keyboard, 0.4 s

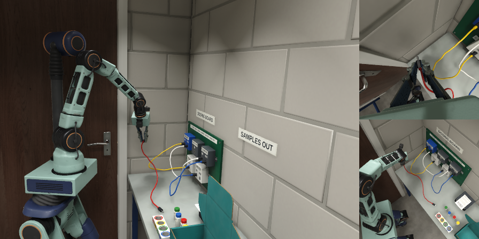R -200 438 1648, 5 88 46, 99 0 -11, 15. Base. Camera 700, 1 19 98, 100 -4 0

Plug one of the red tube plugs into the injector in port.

> d57 r14 s11 e17 x15
